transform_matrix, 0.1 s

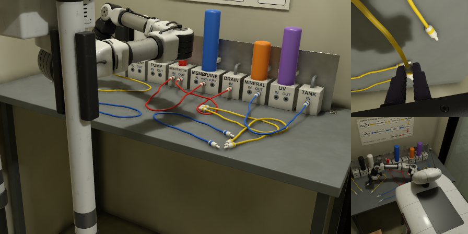R 681 338 93, -11 49 -87, -98 -22 0, 12. Base. Camera -470 -717 479, 81 46 -36, 51 -86 4
matrix: 0.190 -0.976 -0.106 0.681 -0.846 -0.218 0.487 0.338 -0.498 -0.003 -0.867 0.093; gripper: 0.012
base: 0.000 0.000 0.000

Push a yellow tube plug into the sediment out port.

matrix: -0.091 -0.994 0.056 0.707 -0.862 0.107 0.496 0.318 -0.499 -0.003 -0.867 0.093; gripper: 0.000
